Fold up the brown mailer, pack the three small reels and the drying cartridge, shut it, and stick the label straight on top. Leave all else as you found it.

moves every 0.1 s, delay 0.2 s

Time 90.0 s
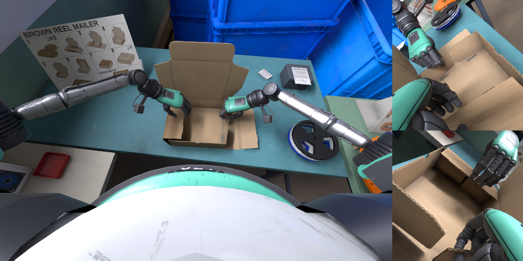C564 R536645339486599502401486508000t514537606i520551607m506545563r490543556l478542551e601572269 L478632337504600499400504503030t516463620i521417625m504417625r488416621l472415609e399560283 E500563

L499510502500501501500t499517503
L502520501500500503500t499516501
L502516500t499512500e504502503
L501507500500500500500t499507500
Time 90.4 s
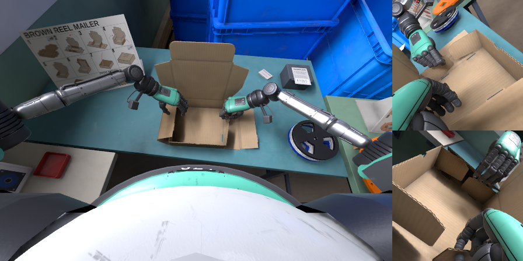C564 R536645339486599502401486508000t514537606i520550607m506545563r490543556l478542551e601572270 L476633339504600500400504506050t515482624i521417625m504417625r488416621l472415609e399560283 E500563

hold
hold
Lt500497500
Lt500496500
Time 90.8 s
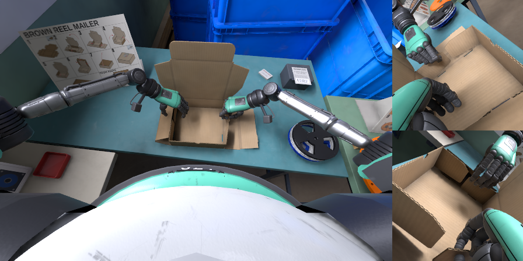C564 R536645339486599502401486508000t514537606i520550607m506545563r490543556l478542551e601572269 L476635338503600500400503506062t514494624i521417625m504417625r488416621l472415609e400560284 E500563

L499505501500500500500i500504500m500504500r500504500l500504500
L495515500500500502500t500494500i500505500m500505500r500505500l500505500
L491523501t500494500i500505500m500505500r500505500
L493522503499500496500i500505500m500505500r500505500l500504500
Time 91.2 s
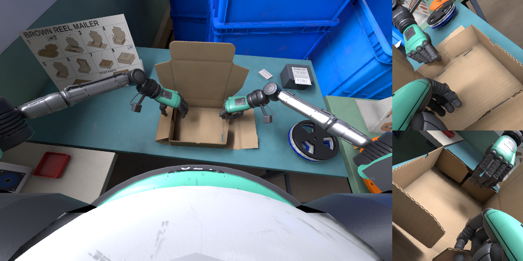C564 R536645339486599502401486508000t514537606i520550607m506545563r490543556l478542551e601572269 L476636339503600500400503506060t515494624i521419625m504419626r488418621l472417609e400561284 E500563

L495517504499499493500t501494500i500505500m500505500r500505500l500504500
L498511503500500495500i500505500m500505500l500505500
L499505502500500499500t499494500i500505500m500505500r500505500l500505500
L500504501500500501500t499494500i500505500m500505500r500504500l500505500
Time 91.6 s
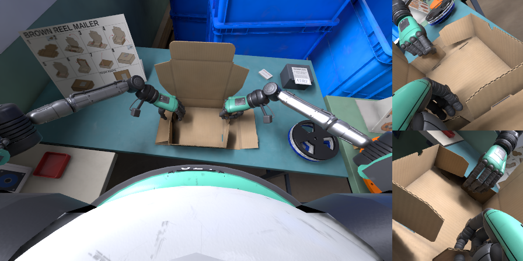C564 R536645339486599502401486508000t514537606i520550607m506545563r490543556l478542551e601572269 L473644339507600499400507505050t516490624i521425625m504425625r488424621l472422609e402564283 E500563

L500504501500500501500t499494500i500505500m500505500r500504500l500505500
L499504501500500501500t499494500i500505500m500505500r500504500l500505500
L499503501500500501500t499494500i500505500m500505500r500504500l500505500
L499503501500500501500t498494500i500505500m500505500r500504500l500505500
